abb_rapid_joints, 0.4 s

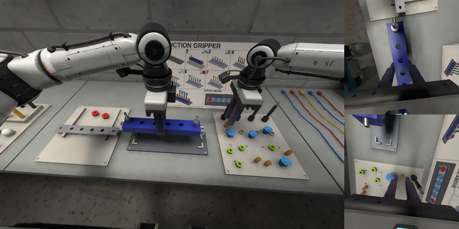R joints 105 40 -110 93 -79 80 -39, 497 -210 55, 0 0 -100, 100 -1 0, 27. L joints 91 23 -80 103 93 -100 -9, 411 56 101, -1 1 -100, 100 0 -1, 45. Torso joints 336. Base. Head 3 47. Camera 150 4 447, 68 4 -74, 6 -100 0
T_ROB_R: MoveAbsJ [105.5,39.9,-109.8,93.2,-78.5,79.7,-39.1], vmax, fine, tool0;
T_ROB_R: g_MoveTo 26.7;
T_ROB_L: MoveAbsJ [90.7,22.8,-80.4,102.9,93.1,-99.8,-9.5], vmax, fine, tool0;
T_ROB_L: g_MoveTo 44.8;
Set_torso [336.4];
Set_base [0.0,0.0,0.0];
Set_head [3.4,47.3];

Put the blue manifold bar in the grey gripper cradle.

T_ROB_R: MoveAbsJ [105.7,40.0,-109.7,93.3,-78.3,79.9,-39.2], vmax, fine, tool0;
T_ROB_L: MoveAbsJ [87.0,20.2,-84.5,101.4,88.1,-94.8,-9.1], vmax, fine, tool0;
T_ROB_L: g_MoveTo 34.8;
Set_torso [333.7];
